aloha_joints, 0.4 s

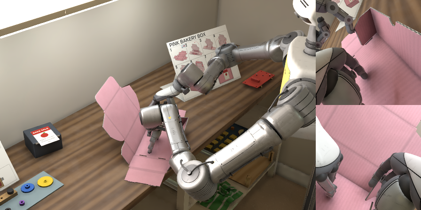R joints 51 44 -67 123 27 -81 84, 592 -76 81, 0 11 -99, 100 7 0, 39, tips 13 12 130, 17 88 130, 7 47 80, -11 44 72. L joints 43 35 -49 106 67 -65 -30, 594 38 18, 14 -1 -99, -1 100 -1, 53, tips 11 -4 134, 16 -99 135, 7 -47 80, -10 -44 71. Torso joints 770. Base. Camera 223 1409 1063, 22 -83 -52, -96 -26 2
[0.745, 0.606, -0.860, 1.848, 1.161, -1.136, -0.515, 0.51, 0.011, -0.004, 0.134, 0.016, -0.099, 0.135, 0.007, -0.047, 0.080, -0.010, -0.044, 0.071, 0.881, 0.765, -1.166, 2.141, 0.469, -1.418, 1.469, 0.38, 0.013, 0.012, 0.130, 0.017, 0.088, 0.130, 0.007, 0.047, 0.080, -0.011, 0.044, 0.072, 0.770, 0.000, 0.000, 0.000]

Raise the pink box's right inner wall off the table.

[0.743, 0.598, -0.876, 1.828, 1.153, -1.140, -0.522, 0.37, 0.012, -0.008, 0.134, 0.019, -0.092, 0.137, 0.007, -0.047, 0.081, -0.010, -0.044, 0.071, 0.901, 0.957, -1.125, 2.222, 0.604, -1.214, 1.214, 0.29, 0.014, 0.018, 0.123, 0.017, 0.083, 0.123, 0.007, 0.046, 0.080, -0.011, 0.043, 0.072, 0.769, 0.000, 0.000, 0.000]
